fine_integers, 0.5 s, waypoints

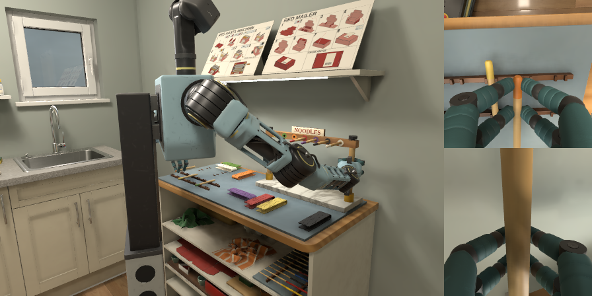R 703 48 1060, 69 72 0, -72 69 0, 5, tips 19 -11 131, 19 11 131, -19 10 131, -19 -10 131. L 90 629 944, 3 2 -100, -40 92 1, 4, tips 19 9 130, 19 -10 131, -19 -10 131, -19 9 131. Base. Camera -85 -911 1368, 25 95 -20, 96 -26 -2
70264,4774,105979,-6319,14791,6350,514,1866,-1062,13082,1857,1072,13110,-1857,1049,13135,-1857,-1037,13088,9032,62884,94412,-6400,30451,236,351,1873,937,13039,1857,-1034,13114,-1857,-1047,13111,-1857,931,13128,0,0,0

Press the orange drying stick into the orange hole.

70283,4768,105963,-6315,14795,6356,488,1871,-1069,13080,1857,1063,13139,-1857,1043,13166,-1857,-1072,13100,23958,52961,104404,-1521,27659,-556,0,1874,-729,12164,1857,1822,11406,-1857,1808,11402,-1857,-1922,11411,-1,1,-2
